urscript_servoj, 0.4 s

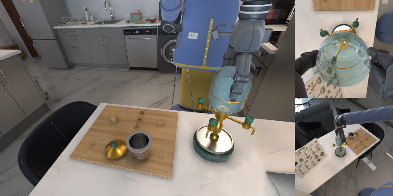R joints 142 -9 -140 81 -35 58 1, 803 169 1098, 0 0 -100, -100 -10 0, 103, tips 0 -65 176, 15 61 178, -15 61 178. Torso joints 547. Base. Camera 1258 102 1343, -72 -36 -59, -40 92 -7
servoj([2.4750, -0.1640, -2.4442, 1.4178, -0.6105, 1.0127, 0.0224])
rq_move(82)
set_thumb([0.000, -0.065, 0.176])
set_index([0.015, 0.061, 0.178])
set_middle([-0.015, 0.061, 0.178])
set_torso([0.547])
set_base([0.000, 0.000, 0.0000])

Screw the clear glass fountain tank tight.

servoj([2.4333, -0.1342, -2.3623, 1.3963, -0.7756, 0.9811, 0.3473])
rq_move(112)
set_thumb([0.000, -0.045, 0.176])
set_index([0.015, 0.047, 0.178])
set_middle([-0.015, 0.048, 0.178])
set_base([0.000, 0.000, -0.0002])
